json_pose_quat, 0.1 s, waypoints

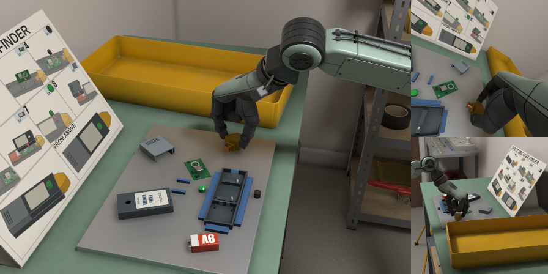R 519 -182 47, 0 0 -100, 59 -80 0, 15, tips 19 33 148, 21 81 150, 8 53 77, -14 50 69. Camera 722 608 600, -15 -81 -56, -98 18 0
{"arm": {"position": [0.519, -0.182, 0.047], "rotation": [0.002, -0.950, -0.313, 0.001], "gripper": 0.015, "thumb": [0.019, 0.033, 0.148], "index": [0.021, 0.081, 0.150], "middle": [0.008, 0.053, 0.077], "ring": [-0.014, 0.050, 0.069]}}

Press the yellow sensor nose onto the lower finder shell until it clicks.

{"arm": {"position": [0.528, -0.128, 0.065], "rotation": [-0.005, -0.875, -0.484, -0.002], "gripper": 0.001, "thumb": [0.025, 0.075, 0.130], "index": [0.028, 0.038, 0.129], "middle": [0.008, 0.054, 0.076], "ring": [-0.014, 0.051, 0.068]}}
